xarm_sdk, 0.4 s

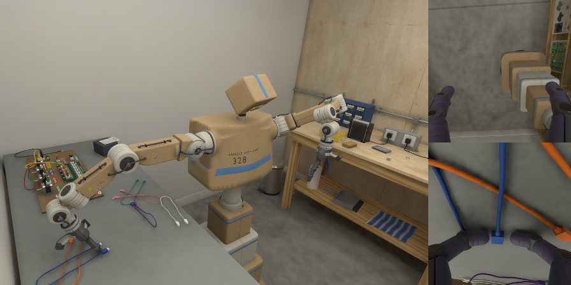R 15 -700 1, -3 44 -90, -98 -19 -6, 25, tips 0 -21 129, 0 21 130. L 313 262 194, 0 0 -100, 0 -100 0, 126, tips 0 75 146, 0 -74 147. Base. Camera 933 -866 814, -73 57 -38, 59 80 6
right.set_servo_cartesian([15.2, -699.5, 1.4, -176.1, 26.0, -77.5])
right.set_gripper_position(170)
right.move_thumb(0.0, -21.1, 129.5)
right.move_index(0.0, 20.8, 130.2)
left.set_servo_cartesian([313.0, 262.2, 194.5, 180.0, 0.1, 0.1])
left.set_gripper_position(850)
left.move_thumb(0.0, 74.6, 146.0)
left.move_index(0.0, -74.0, 146.6)
base.move(0.0, 0.0, 0.0)

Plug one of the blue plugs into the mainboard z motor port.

right.set_servo_cartesian([15.3, -699.5, 1.7, -176.1, 26.0, -77.5])
right.set_gripper_position(85)
right.move_thumb(0.0, -13.8, 129.6)
right.move_index(0.0, 14.3, 130.2)
left.set_servo_cartesian([313.0, 262.3, 194.4, 180.0, 0.0, 0.1])
base.move(0.1, 0.0, 0.0)
